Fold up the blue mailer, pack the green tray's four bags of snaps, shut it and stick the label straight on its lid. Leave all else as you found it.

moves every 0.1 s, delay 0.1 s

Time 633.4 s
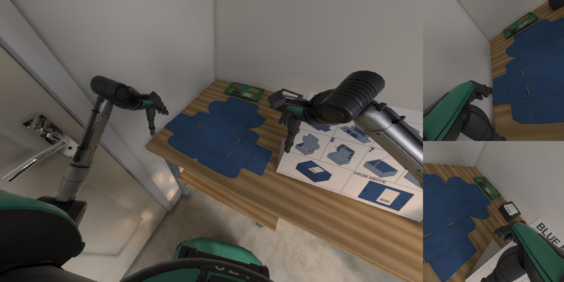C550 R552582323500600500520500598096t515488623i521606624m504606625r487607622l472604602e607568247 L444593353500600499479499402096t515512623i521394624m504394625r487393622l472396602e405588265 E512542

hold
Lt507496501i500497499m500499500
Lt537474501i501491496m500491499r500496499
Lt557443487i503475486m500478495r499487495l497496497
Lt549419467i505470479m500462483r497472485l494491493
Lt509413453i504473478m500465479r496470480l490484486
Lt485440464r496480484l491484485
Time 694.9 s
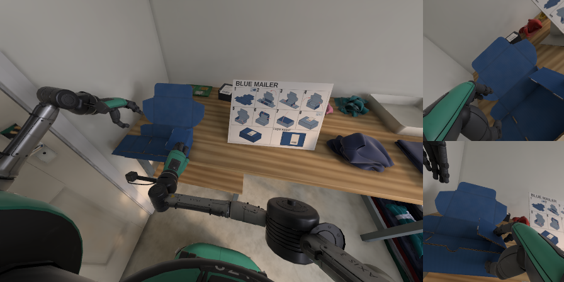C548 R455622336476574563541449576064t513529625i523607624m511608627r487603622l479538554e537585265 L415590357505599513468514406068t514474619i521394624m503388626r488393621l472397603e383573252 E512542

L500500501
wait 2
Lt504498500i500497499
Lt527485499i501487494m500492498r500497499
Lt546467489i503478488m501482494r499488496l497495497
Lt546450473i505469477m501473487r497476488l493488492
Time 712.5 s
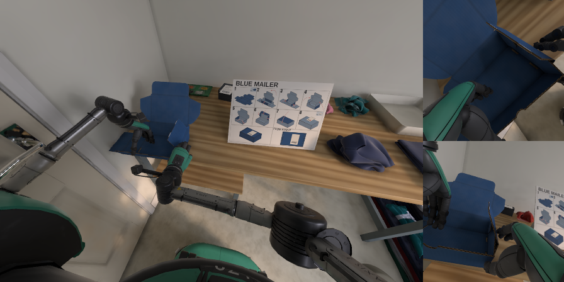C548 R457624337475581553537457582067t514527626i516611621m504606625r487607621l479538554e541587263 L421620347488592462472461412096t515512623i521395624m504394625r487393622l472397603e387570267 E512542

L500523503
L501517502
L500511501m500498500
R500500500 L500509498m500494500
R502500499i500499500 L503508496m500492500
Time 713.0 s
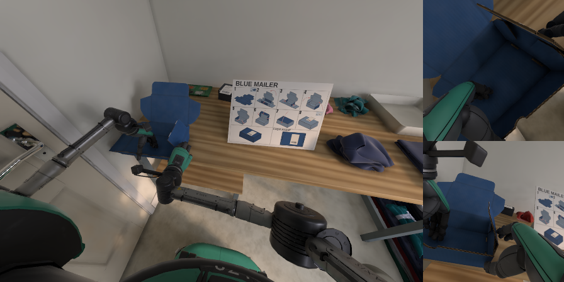C548 R457624338475581553537457582067t514527626i516611621m504606625r487607621l479538554e540587264 L421629350489593465472463411096t515512623i521395624m504399625r487393622l472397603e389574268 E512542

R506501498i499500500 L506508494m500491501
R511501496 L512508491m501490501
R515500494i500501500 L517508489m502489500
R517499493i500499500e520502500 L520508488m503489500
R517500493 L520509487m503489499
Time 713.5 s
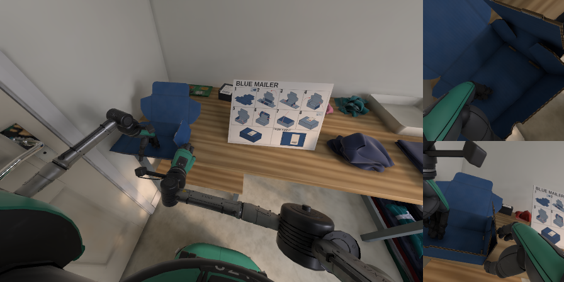C548 R461624335474581553537458583066t514528626i516611622m504607625r487607621l479538554e546589263 L425629348488593466473464410096t515513623i521395624m500397625r487393622l472397603e390574266 E512542

R517500493 L520509487m504490500
R516501493 L519509487
R514500495 L517509488m506492500
R510500497 L513510490m507494500
L509511493m508496500
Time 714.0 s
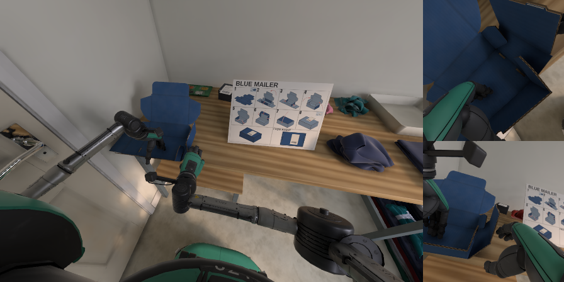C548 R470624331474581553537458583065t514528626i516610622m504606625r487607621l479538554e555590262 L433628344488594467474465410096t515512623i521395624m499391625r487393622l472397603e390576265 E512542

R502501501 L505512494m509497501
Lm509498501
Lm509498501
Lm509499501
Lm509500501
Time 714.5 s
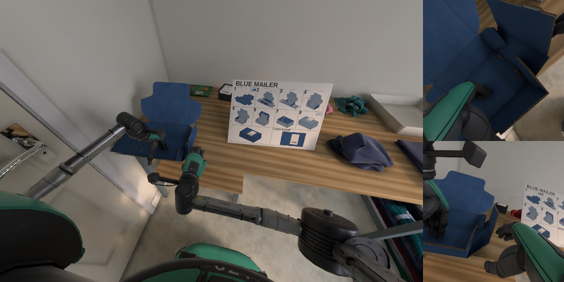C548 R471624331474581553537458583065t514528626i516610622m504606625r487607621l479538554e556590261 L435629344489594468473466410096t515512623i521395624m503390624r487393622l472397603e390576265 E512542

hold
Lm507500501
Lm506501502
Lm505501502
L502511494m504501502
Lm504501502
Lm503501502
Lm503502502
Lm502502502
hold
hold
Lm502503502
hold
hold
Lm502503502
hold
Lm502504502
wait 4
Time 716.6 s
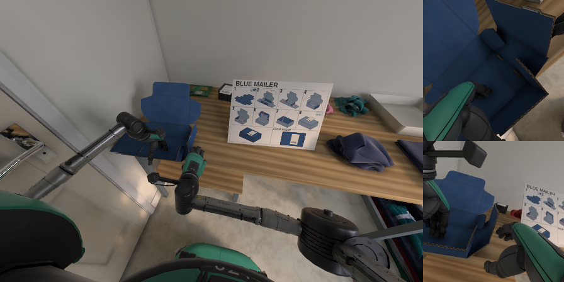C548 R471624330474581553537458583065t514528626i516610622m504606625r487607621l479538554e556590261 L435629344489594468473466410096t515512623i521395624m504393625r487393622l472397603e390576265 E512542

Lm502504503
hold
Lm501505503
hold
hold
Lm502505502
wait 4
L499507497
L497503501
L495500504
L491498505m501504501
L482498505
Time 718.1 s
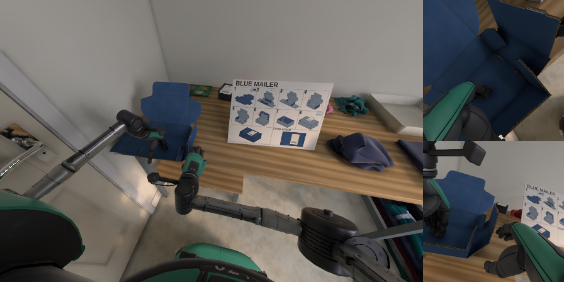C548 R471624330474581553537458583065t514528626i516610622m504606625r487607621l479538554e556590261 L435628344489593465472464411096t515512623i521395624m507396627r487393622l472397603e391576266 E512542

L475499505499500500500m499500499
L474501504m498497499
L478504503501500500500m498496499
L486508503
L495512501m499496499
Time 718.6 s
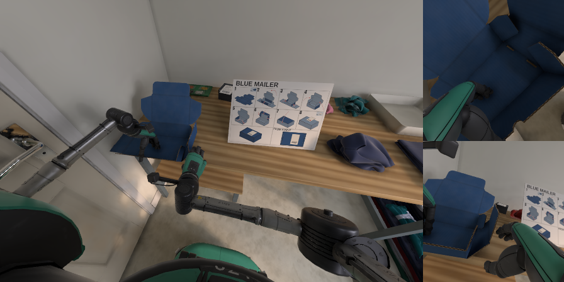C548 R471624330474581553537458583065t514528626i516610622m504606625r487607621l479538554e556590261 L424628347489593464472463412096t515512623i521395624m505397626r487393622l472397603e389574266 E512542

L498512499m498495499
Lm497493500
Lt500497501m497491500
Lm497490500
Lt499496501m496489500
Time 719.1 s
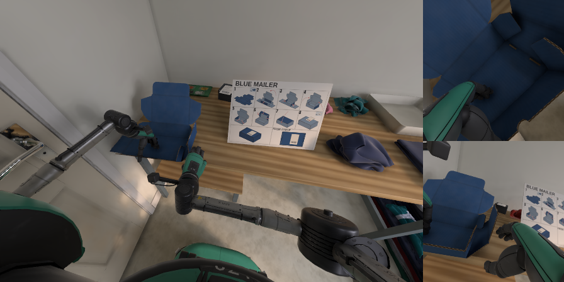C548 R471624331474581553537458583065t514528626i516610622m504606625r487607621l479538554e556590261 L423629348489594467471465411096t515515622i521395624m506399625r487393622l472397603e388574266 E512542

L498509499t499489503
Lt495474502m496489500
Lt489474501
Lt485477499
Lt486484498
R498501502500500499500 Lt487488498
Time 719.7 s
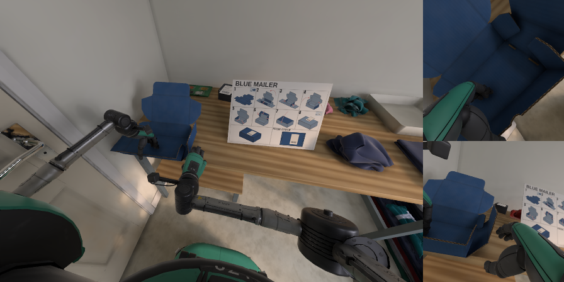C548 R471624331474581553537458583065t514528626i516610622m504606625r487607621l479538554e556591262 L423629348489594467471465411088t507497623i521395624m504395625r487393622l472397603e388574266 E512542

L498511499t496494499
R499501502
hold
hold
Lt519497502
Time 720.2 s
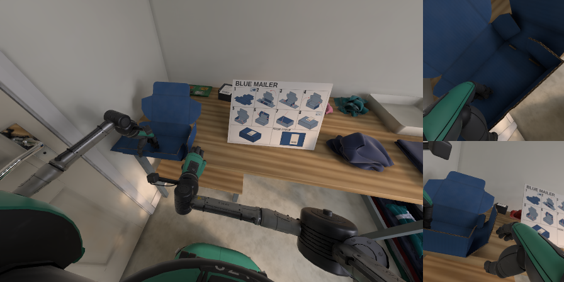C548 R471624331475581553537457583065t514528626i516610622m504606625r487607621l479538554e556590261 L423629349489594468471466410076t498487622i521395624m504397625r487393622l472397603e388574266 E512542

Lt521493501
Lt520490499
Lt515489497
Lt509489496
Lt502489495
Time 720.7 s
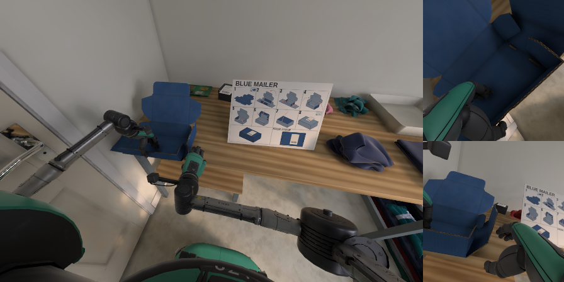C548 R471624331475581553537457583065t514528626i516610622m504606625r487607621l479538554e556590261 L423629349489594468471466410067t524477621i521395624m504397625r487393622l472397603e388574265 E512542

R498496496498499501500 L499509499493499501500
R495485483493496504500e509499500 L499508502489499503500
R487478478489494506500e506498502 L499507504486499504500
R476479486489493505500 L499506504485500505500
R465483497491493505500 L499506505485500505500
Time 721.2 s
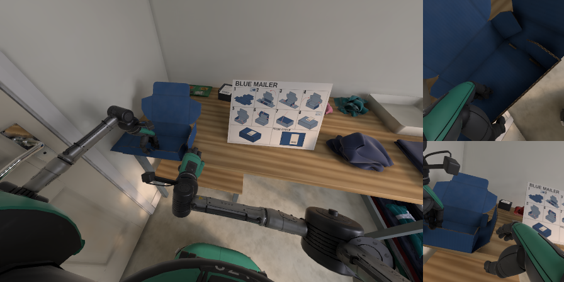C548 R467617323467584543534468588065t514528626i516610622m504606625r487607621l479538554e558590262 L423628350487590459472457414060t524471618i521395624m504398625r487393622l472397603e391574270 E512542

R460486507493494504500e474487515 L499506505485500504500
R460490517493494504500e474476525 L498507504487500504500
R465495528494495502500e475471527 L498508502490499503500
R472499536495497502500e476471524
R476500541495497501500e476470520
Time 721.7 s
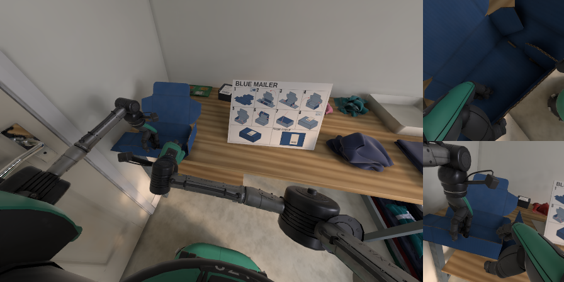C548 R448612330459586529526480594065t514528626i516610622m504606625r487607621l479538554e546582270 L423626352484583447473445421063t524474619i521395624m504398626r487393622l472397603e398574279 E512542

R483506536496498501500e479479511
R492516522e487493502
R499525509
R501529504
R501525503
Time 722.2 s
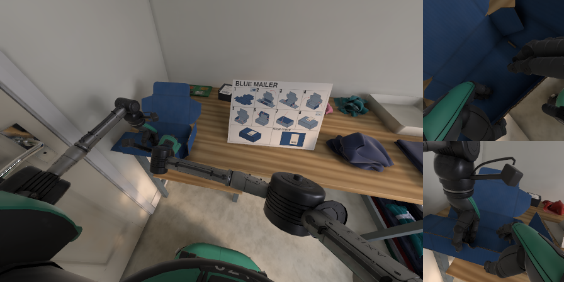C548 R443618341457587525525485596065t514528626i516610622m504606625r487607621l479538554e537574275 L423626352484583447473445421063t524474619i521395624m504399626r487393622l472397603e398574279 E512542

R500514503
hold
hold
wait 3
R499503503
hold
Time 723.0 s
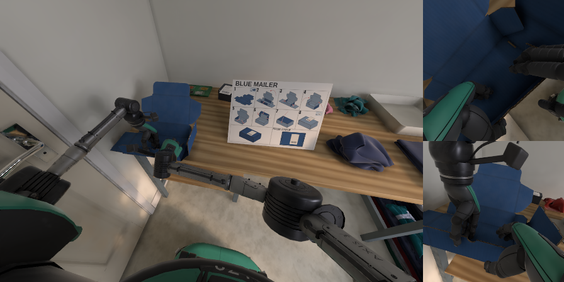C548 R443623341457587525525484596065t514528626i516610622m504606625r487607621l479538554e536576273 L423626351484583447473445421063t524474619i521395624m504399626r487393622l472397603e398574279 E512542

hold
hold
Rt504525493i505488504m500487500
Rt505530490i505480505m500480501
Ri505480505m499483502
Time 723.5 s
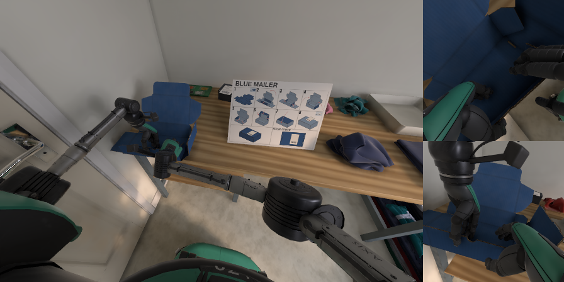C548 R443623342457587525525484596045t516541623i519603624m504599625r487607621l479538554e536576273 L423626351484583447473445421063t524474619i521395624m504398626r487393622l472397603e398574279 E512542

Ri503480502m499486502
Rt502509494i501480500m500486501
R499501503t503512492i500480499m500485500
Rt503512492i499484499m501485499
Rt504513491i499486498m501485498
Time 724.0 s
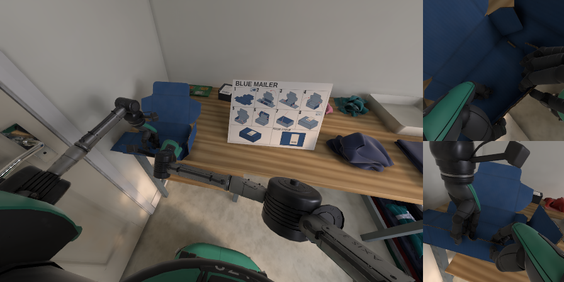C548 R443624341457587525525485596000t519557616i523570627m503573627r487607621l479538554e536576273 L423626352484583447474445421063t524473619i521394624m504398626r487393622l472397603e398574279 E512542

Rt504513490i498484497m501485497
Rt504514490i499484496m501484495
Rt503516489i499485496
Rt503518489
Rt502520488
Rt502522487
R499500501
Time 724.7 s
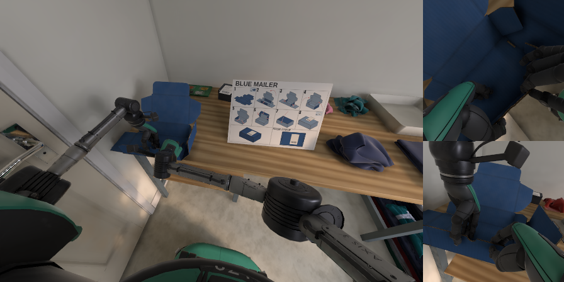C548 R443624342457587525525484596000t519556617i523566627m504567628r487607621l479538554e535576273 L423626352484583447474445421063t524473619i521394624m504398626r487393622l472397603e398574279 E512542

R499500501
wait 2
L498507499
L498504499
L498501500496500502500
R500500500 L500498500
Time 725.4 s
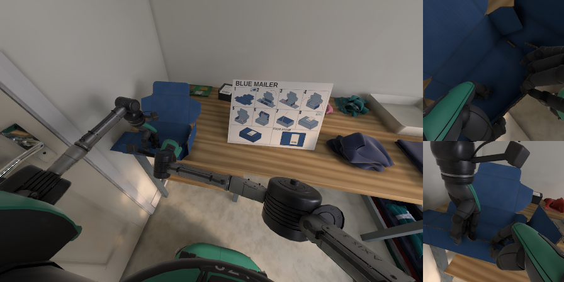C548 R443623341457587525525484596000t519557618i523568627m504568628r487607621l479538554e536576272 L423626351483583446474444422062t524472619i521394624m504396625r487393622l472397603e398574279 E512542

R504500498 L504499498m498494499
R510500495 L510500496m498496500
R517500492499501500500 L517501493498500501500m499497500
R522500491e524504501 L522501491m499498500
R524501490499501500500e527504501 L524501490499501501500
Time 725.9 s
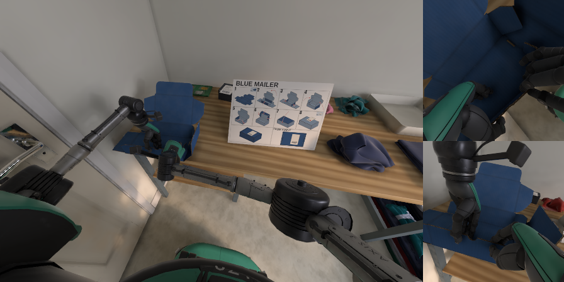C548 R448623339458587525525484595000t519558617i523568628m504568628r487607621l479538554e540578272 L428625349482582445474442423062t524471618i521394624m503394626r487393622l472397603e399574279 E512542

R524500490 L524501491
R523501490499501500500 L524501491499501500500
R523500490 L523501491
R519500491499501500500 L519501492
R514500494 L515501494
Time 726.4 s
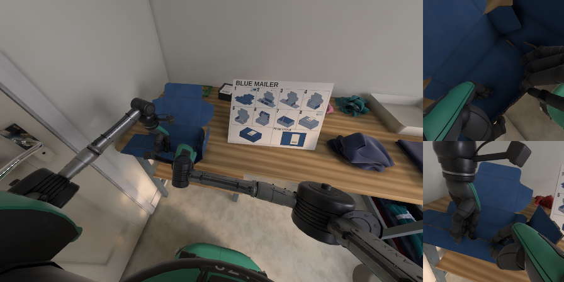C548 R459623334458587526526484595000t519558617i523568628m504568628r487607621l479538554e553580271 L440625344481582445473442423062t524471618i521394624m503394626r487393622l472397603e401577279 E512542

R507500497 L508504497
L502507500
L499510500
L499511500
L499511499
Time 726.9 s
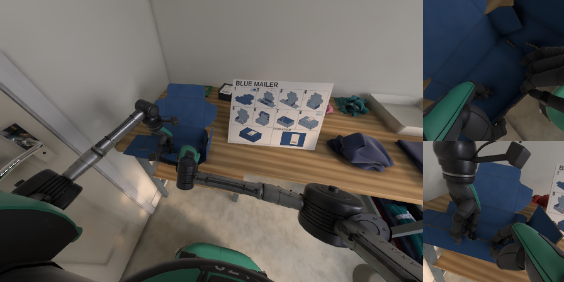C548 R462624333458587526527485595000t519558617i523568628m504568628r487607621l479538554e557581271 L442626344481582446472443422063t524474618i521395624m503397626r487393622l472397603e402578279 E512542

L498510498497500501500
L498510498
hold
Rt499495503i500505500m500504500
Rt498492504i501520500m500516501
Rt498489505i500517500m501520502
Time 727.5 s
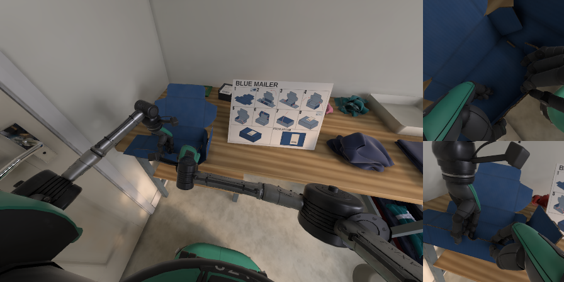C548 R462624333458587526527485595000t519559617i523569628m504569628r487607621l479538554e557581271 L442626344482583447472444422062t524475619i521396625m503399626r487393622l472397603e402579279 E512542

Rt499493503i500515500m501521502
Rt499497501i499510499m500518499
Ri498511499m499513497
Rt500499500i498511498m499511496
Rt500499500i499509498m500507497
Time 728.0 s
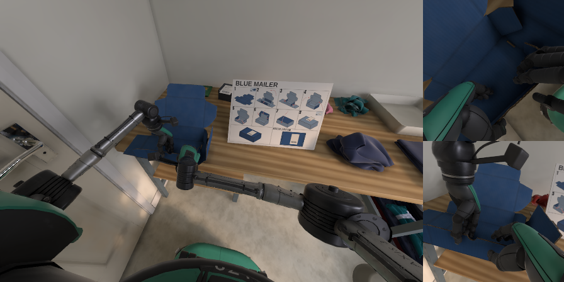C548 R462623333458587525527485595033t517549622i522594627m504599629r487607621l479538554e557581271 L442626345482583448472444422062t524474619i520396625m503399626r487393622l472397603e402579279 E512542

Rt500499500i500507498m500504498
hold
Rt500499500
hold
hold
hold
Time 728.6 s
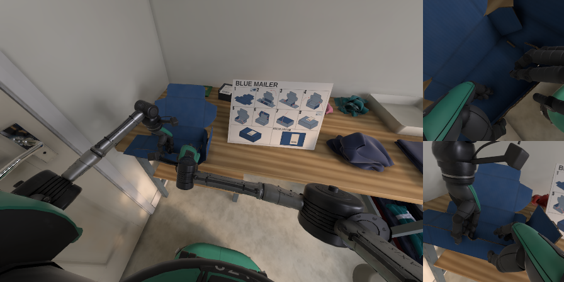C548 R462623333458587525527485595044t517547622i521605624m504606626r487607621l479538554e557581271 L442626345482583448472444422062t524474619i520396625m503399626r487393622l472397603e402579279 E512542

hold
R500501502
hold
hold
R500501502
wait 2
R500489500501500500500e502495504
R501477497502500500500e505492505
R505474488503500499500e510495503
R510480479504501499500e514500498
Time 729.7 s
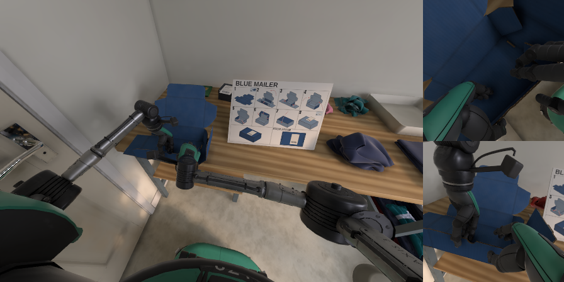C548 R463619332458587527527483595044t517547622i521605624m504606626r487607621l479538554e558579272 L442626345482583448472444422062t524474619i521396625m503399626r487393622l472397603e402579279 E512542

R517490469505502499500e520505492
R524498465505503499500e525508487
R534509470506503499500e532508483
R542516481506503500500e539506480
R546520489506504501500e541503478
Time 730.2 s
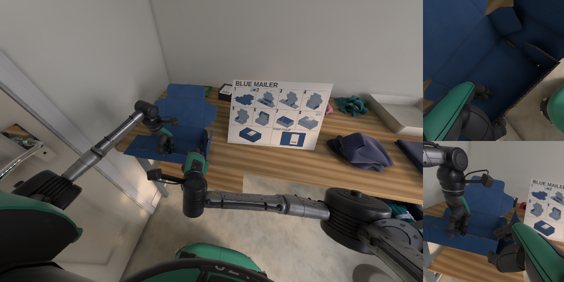C548 R473614318460584537530474592044t517547622i521605624m504606626r487607621l479538554e570582268 L442626345482583448472445422062t524474619i521396625m503398626r487393622l472397603e402579279 E512542

R544522494506504501500e537500478
R528525506505503500500e520501486
R511528519504502500500e501503495
R499528526503502499500e489506502
R495524526502502499500e485505504
